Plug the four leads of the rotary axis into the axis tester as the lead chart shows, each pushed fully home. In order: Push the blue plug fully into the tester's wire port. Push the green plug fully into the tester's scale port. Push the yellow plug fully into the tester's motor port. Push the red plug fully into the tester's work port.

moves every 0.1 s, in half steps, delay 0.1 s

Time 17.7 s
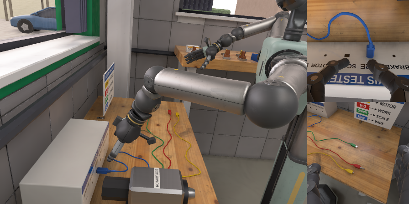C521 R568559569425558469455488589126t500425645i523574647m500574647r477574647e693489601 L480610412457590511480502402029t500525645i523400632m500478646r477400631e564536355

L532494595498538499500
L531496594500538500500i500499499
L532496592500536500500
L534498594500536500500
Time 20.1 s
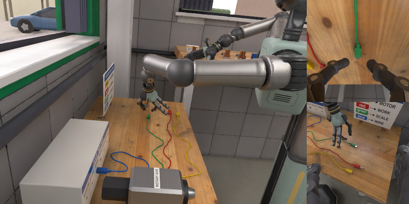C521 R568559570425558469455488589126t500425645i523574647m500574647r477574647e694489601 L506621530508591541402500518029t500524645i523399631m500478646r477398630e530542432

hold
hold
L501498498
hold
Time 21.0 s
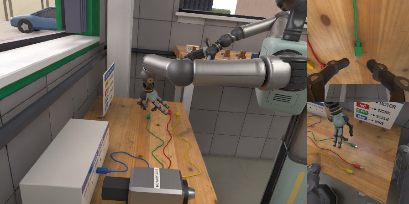C521 R568559570425558469455488589126t500425645i523574647m500574647r477574647e694489601 L506621530508591542402500518029t500524645i523399631m500478646r477398630e530542433

hold
L503506500
L503518503500498500500
L505534509500496500500
L507546516500496500500
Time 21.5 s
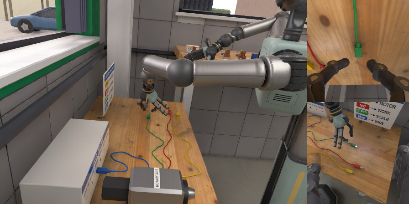C521 R568559570425558469455488589126t500425645i523574647m500574647r477574647e694489601 L506623531507591542402500517029t500524645i523399631m500478646r477398630e531544434

L507550519
L506546515500498500500
L504530511
L503516505
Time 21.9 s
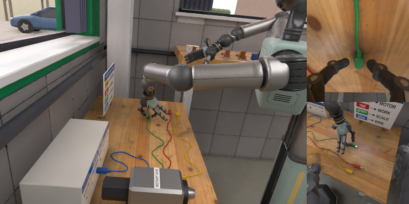C521 R568559570425558469455488589126t500425645i523574647m500574647r477574647e694489601 L508634535507591541401500516029t500524645i523399631m500478646r477398630e532549439

hold
L503502497
hold
hold
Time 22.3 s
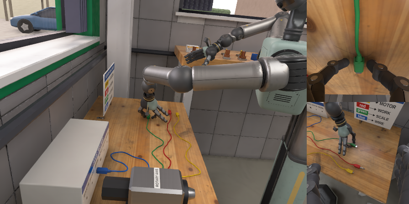C521 R568559570425558469455488589126t500425645i523574647m500574647r477574647e694489601 L508635536506591542401500515028t500524645i523399631m500478646r477398630e532550439

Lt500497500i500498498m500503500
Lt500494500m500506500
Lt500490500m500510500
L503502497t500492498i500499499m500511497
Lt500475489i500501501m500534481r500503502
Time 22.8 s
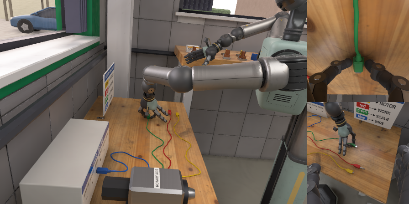C521 R568559570425558469455488589126t500425645i523574647m500574647r477574647e693489601 L507635536506591542401500515015t500519645i523400631m500485646r477398630e532550439

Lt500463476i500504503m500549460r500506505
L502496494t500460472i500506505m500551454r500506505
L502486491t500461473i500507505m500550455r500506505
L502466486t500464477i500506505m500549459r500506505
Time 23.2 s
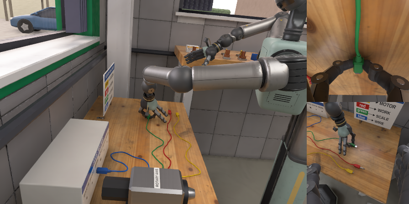C521 R568559570425558469455488589126t500425645i523574647m500574647r477574647e694489601 L508634535507591542401500515010t500515643i523405636m500487644r477404635e532549439

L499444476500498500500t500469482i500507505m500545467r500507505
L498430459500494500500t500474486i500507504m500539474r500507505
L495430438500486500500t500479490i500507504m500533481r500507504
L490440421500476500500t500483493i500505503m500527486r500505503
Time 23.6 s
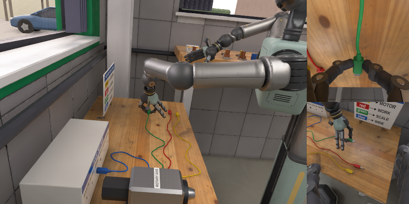C521 R568559570425558469455488589126t500425645i523574647m500574647r477574647e694489601 L507621527504591542400500510011t500516643i523414642m500487645r477412641e530544428

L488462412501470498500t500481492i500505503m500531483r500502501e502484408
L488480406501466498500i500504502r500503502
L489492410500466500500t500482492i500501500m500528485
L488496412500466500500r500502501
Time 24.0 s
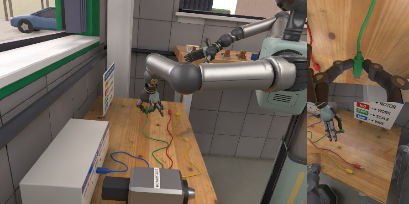C521 R568559570425558469455488589126t500425645i523574647m500574647r477574647e694489601 L503616508493591542401500485011t500516643i523419644m500487645r477416643e531542408

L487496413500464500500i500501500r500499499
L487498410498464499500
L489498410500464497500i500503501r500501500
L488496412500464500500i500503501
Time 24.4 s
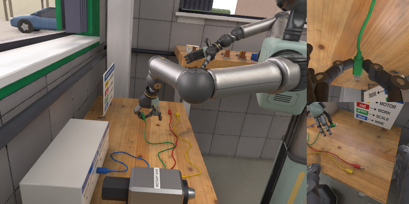C521 R568559570425558469455488589126t500425645i523574647m500574647r477574647e694489601 L500615489483591538409500459012t500516643i523420644m500487645r477416643e536543392

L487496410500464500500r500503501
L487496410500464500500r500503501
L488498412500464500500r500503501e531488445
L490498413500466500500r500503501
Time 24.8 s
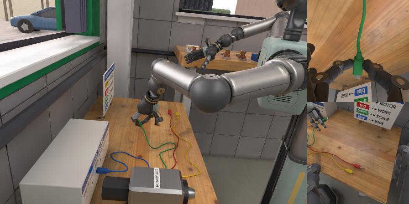C521 R568559570425558469455488589126t500425645i523574647m500574647r477574647e693489601 L497615470473591532423500436012t500516643i523422645m500487645r477420644e543541378

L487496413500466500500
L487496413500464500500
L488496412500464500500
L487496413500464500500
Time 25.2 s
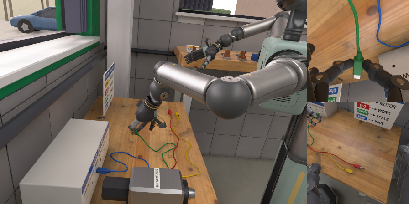C521 R567559570425558469455488589126t500425645i523574647m500574647r477574647e693489601 L493614451466591524442500418012t500516643i523422645m500487645r477422645e551540368

L487498413500464500500
L486502415500464500500
L486506417500464500500
L483514421500464500500
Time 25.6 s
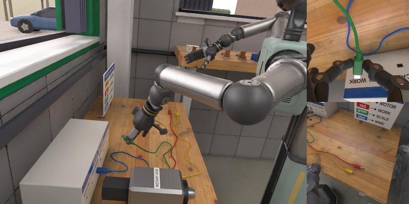C521 R568559570425558469455488589126t500425645i523574647m500574647r477574647e693489601 L490615432461591515466501406012t500516643i523422645m500487645r477422645e558539360

L479524425499464502500
L479532435499468502500
L479534451500474500500
L476526467500482500500
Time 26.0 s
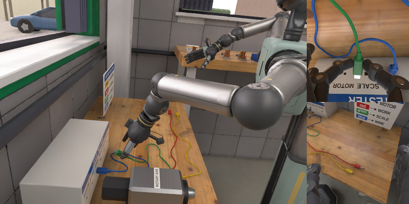C521 R567559569425558469455488589126t500425645i523574647m500574647r477574647e693489601 L485622418458591505490500401012t500516643i523422645m500487645r477422645e561540358

L478514486
L486504498
L494500500
hold
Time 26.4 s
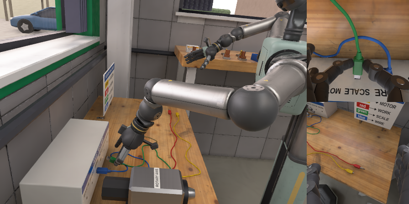C521 R567559570425558469455488589126t500425645i523574647m500574647r477574647e693489601 L481624416458591503493500400012t500516643i523422645m500487645r477422645e559541360

hold
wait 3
L503498503
hold
hold
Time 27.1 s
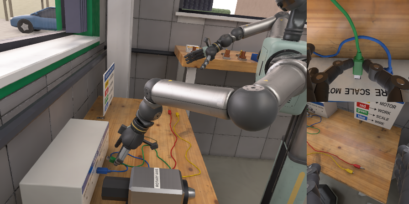C521 R567559570425558469455488589126t500425645i523574647m500574647r477574647e693489601 L481624416458591503493500400012t500516643i523422645m500487645r477422645e559541360

hold
L506498500502496501500
L508500499502492504500
L511502499503492505500
L510502501502494504500
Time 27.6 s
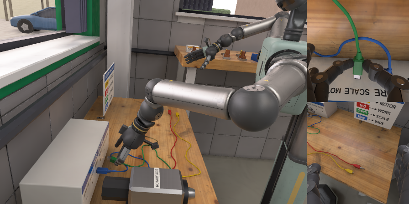C521 R567559570425558469455488589126t500425645i523574647m500574647r477574647e693489601 L482624416457590502496501400012t500516643i523422645m500487645r477422645e560541359

L507500501500496503500
hold
hold
hold
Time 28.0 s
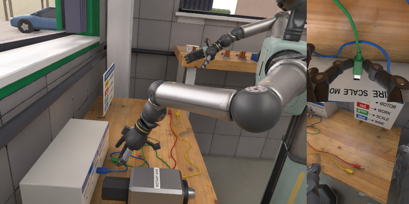C521 R567559570425558469455488589126t500425645i523574647m500574647r477574647e693489601 L483624417455589502499501400012t500516643i523422645m500487645r477422645e560542359

L501496498501500496500e493494505
L501496498502500491500e488492511
L497496500501500483500
L497498500502502476500
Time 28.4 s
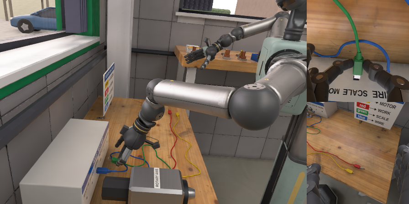C521 R568559569424558469455488589126t500425645i523574647m500574647r477574647e693489602 L483624416461592503499502400012t500516643i523422645m500487645r477422645e558540361

L496496499502502473500t500480491m500531482
L497496500502502473500t500482493m500528485
L500496500501502480500
L500496500500500487500
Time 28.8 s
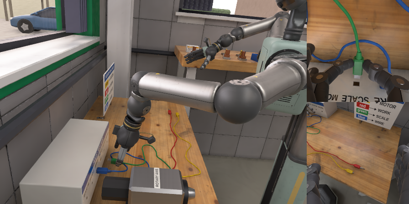C521 R567559570425558469455488589126t500425645i523574647m500574647r477574647e693489602 L482624416479598504498504400012t500516644i523422645m500487645r477422645e552540366

hold
hold
L503498500500500500500
hold
L500498500
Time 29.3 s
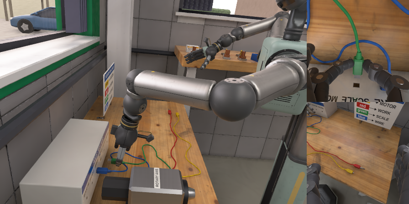C521 R568559569425558469455488589126t500425645i523574647m500574647r477574647e693489601 L482624416482598504498504400012t500516644i523422645m500487645r477422645e551540368

L494498498500502497500
L488496498497502495500
L482494500496502492500
L477492502498502490500e471490538
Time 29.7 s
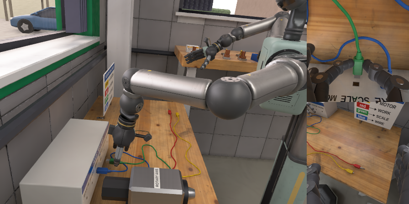C521 R568559569425558469455488589126t500425645i523574647m500574647r477574647e693489602 L479624416486599503497503400012t500516644i523422645m500487645r477422645e548540372

L479494500498502493500e474484533
L483496499e483490523
L486496498e485492518
L486498498e489490517
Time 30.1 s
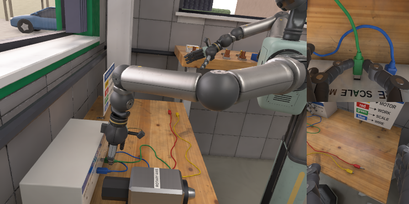C521 R567559570425558469455488589126t500425645i523574647m500574647r477574647e693489601 L475623416489599502497502400012t500516644i523422645m500487645r477422645e544538377

L482498500e486490520
L476498501t500478489m500534479e486492522
L476498501t500474486m500539474
L473498501500500503500t500470483m500543468
